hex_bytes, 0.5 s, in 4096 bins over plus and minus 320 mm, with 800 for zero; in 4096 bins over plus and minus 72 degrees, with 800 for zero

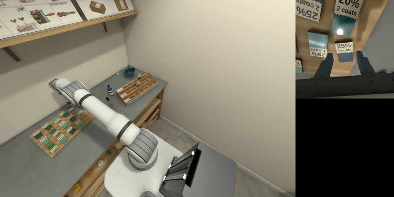R -571 682 514, 34 94 -6, 18 0 98, 49. Base. Camera 1574, 0 76 65, 100 0 0

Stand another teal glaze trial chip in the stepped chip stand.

83B8048817FE8017F98DE800800800
